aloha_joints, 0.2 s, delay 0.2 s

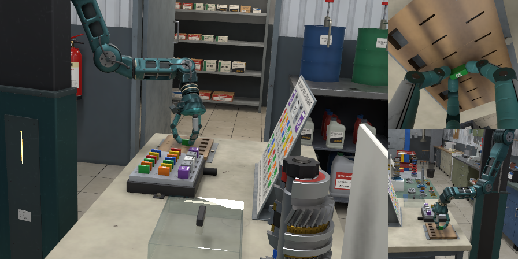R joints 58 14 77 -39 -84 -98, 226 -369 39, 1 0 -100, 75 66 0, 22, tips 0 -14 152, 28 16 152, -11 6 153. Torso joints 812. Base. Camera -1278 -896 480, 92 31 -25, 33 -94 5
[1.019, 0.240, 1.337, -0.688, -1.461, -1.706, 0.15, 0.000, -0.014, 0.152, 0.028, 0.016, 0.152, -0.011, 0.006, 0.153, 0.812, 0.000, 0.000, 0.000]

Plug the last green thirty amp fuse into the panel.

[1.019, 0.235, 1.404, -0.684, -1.508, -1.745, 0.02, 0.000, 0.003, 0.143, 0.007, 0.004, 0.143, 0.010, -0.006, 0.139, 0.812, 0.000, 0.000, 0.000]
